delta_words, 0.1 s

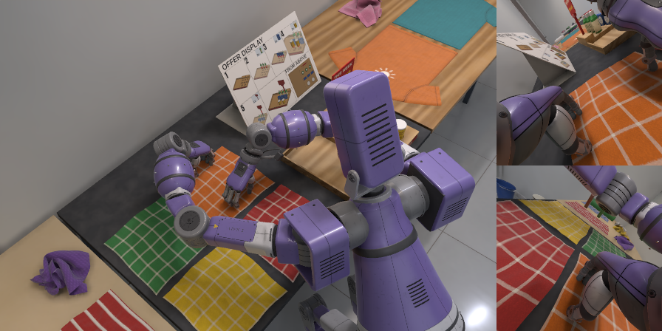R -58 1240 898, -1 100 -1, -64 -1 -77, 51, tips 15 14 124, 21 80 125, 4 80 125, -12 81 122. L -195 1241 1026, 1 100 0, -64 1 -77, 51, tips 15 -14 124, 21 -80 125, 4 -80 125, -12 -81 122. Base. Camera 1256, -2 77 64, 100 3 0

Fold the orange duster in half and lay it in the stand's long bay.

R down 3 open 1t500499500i500500500m500500500r500500500 L down 2 open 1t500500500i500500500m500500500r500499500 B500500500
